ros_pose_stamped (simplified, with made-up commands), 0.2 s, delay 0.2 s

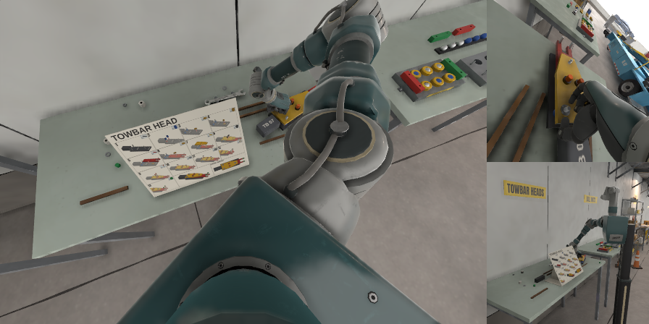R 309 -548 47, -1 -3 -100, -62 -79 3, 18, tips 17 23 107, 17 70 108, 6 43 74, -10 40 66, -22 39 59. Base. Head -49 69. Camera 89 -49 730, 23 -27 -93, -76 -65 0
pose: {position: {x: 0.3086, y: -0.5480, z: 0.0471}, orientation: {x: 0.945, y: -0.327, z: -0.001, w: 0.016}}
gripper: {position: 0.0184}
thumb: {thumb_x: 0.0172, thumb_y: 0.0235, thumb_z: 0.1068}
index: {index_x: 0.0172, index_y: 0.0703, index_z: 0.1082}
middle: {middle_x: 0.0061, middle_y: 0.0434, middle_z: 0.0740}
ring: {ring_x: -0.0099, ring_y: 0.0399, ring_z: 0.0660}
little: {little_x: -0.0216, little_y: 0.0388, little_z: 0.0588}
base: {forward: 0.0000, left: 0.0000, turn_left: 0.000}
head: {pan: -0.859, tilt: 1.200}

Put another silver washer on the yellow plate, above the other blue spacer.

pose: {position: {x: 0.2580, y: -0.5297, z: 0.0795}, orientation: {x: 0.945, y: -0.327, z: -0.001, w: 0.016}}
gripper: {position: 0.0185}
thumb: {thumb_x: 0.0171, thumb_y: 0.0234, thumb_z: 0.1068}
middle: {middle_x: 0.0061, middle_y: 0.0434, middle_z: 0.0742}
ring: {ring_x: -0.0099, ring_y: 0.0400, ring_z: 0.0663}
little: {little_x: -0.0215, little_y: 0.0391, little_z: 0.0584}
base: {forward: 0.0000, left: -0.0001, turn_left: 0.000}
head: {pan: -0.858, tilt: 1.200}
